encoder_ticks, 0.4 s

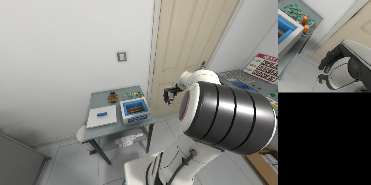R joints 38 -1 119 11 47 -64, 476 -242 142, -16 -2 -99, 99 -4 -16, 12, tips 21 50 177, 33 83 179, 9 84 178, -14 58 93, -30 55 84. Torso joints 494. Base. Camera 22 134 710, 73 -20 -65, -26 -97 0
2480,2031,3407,2177,2583,1323,12,21,50,177,33,83,179,9,84,178,-14,58,93,-30,55,84,494,0,0,2048

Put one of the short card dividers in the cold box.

2432,2018,3395,2144,2588,1394,14,21,49,177,33,84,179,9,84,178,-14,58,93,-30,55,84,494,0,0,2048
